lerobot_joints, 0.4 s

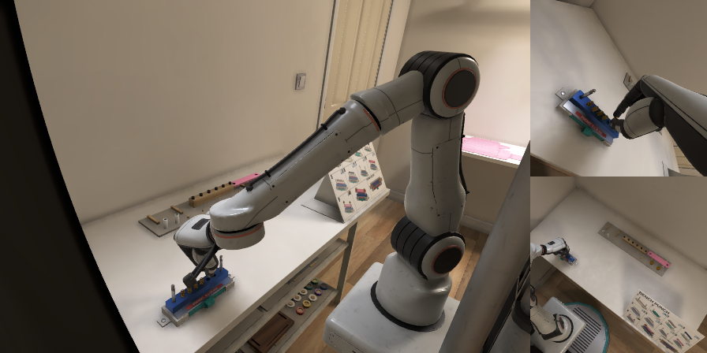R joints -56 9 121 -77 64 71, 459 301 879, 11 -33 -94, 99 3 10, 0, tips 22 54 176, 23 80 178, 9 63 89, -14 60 80, -31 59 73. Torso joints 423. Base. Camera -19 693 1406, 57 -71 -41, -76 -65 7
{"j1.pos": -56.4, "j2.pos": 9.2, "j3.pos": 121.5, "j4.pos": -77.3, "j5.pos": 63.7, "j6.pos": 70.8, "grip.pos": 0, "thumb_x.pos": 21.7, "thumb_y.pos": 54.3, "thumb_z.pos": 176.5, "index_x.pos": 22.9, "index_y.pos": 80.0, "index_z.pos": 177.8, "middle_x.pos": 9.2, "middle_y.pos": 63.3, "middle_z.pos": 89.1, "ring_x.pos": -14.0, "ring_y.pos": 60.0, "ring_z.pos": 79.6, "little_x.pos": -31.2, "little_y.pos": 59.5, "little_z.pos": 72.5, "t1.pos": 423.0, "forward.pos": 0.0, "left.pos": 0.0, "turn_left.pos": 0.0}

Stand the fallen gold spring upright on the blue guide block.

{"j1.pos": -57.3, "j2.pos": 11.8, "j3.pos": 120.8, "j4.pos": -78.7, "j5.pos": 65.2, "j6.pos": 71.4, "grip.pos": 0, "thumb_x.pos": 22.5, "thumb_y.pos": 62.8, "thumb_z.pos": 174.1, "index_x.pos": 24.0, "index_y.pos": 71.3, "index_z.pos": 174.9, "middle_x.pos": 9.1, "middle_y.pos": 62.7, "middle_z.pos": 89.6, "ring_x.pos": -14.2, "ring_y.pos": 60.3, "ring_z.pos": 79.2, "little_x.pos": -30.6, "little_y.pos": 59.5, "little_z.pos": 72.5, "t1.pos": 423.0, "forward.pos": 0.0, "left.pos": -0.1, "turn_left.pos": 0.0}
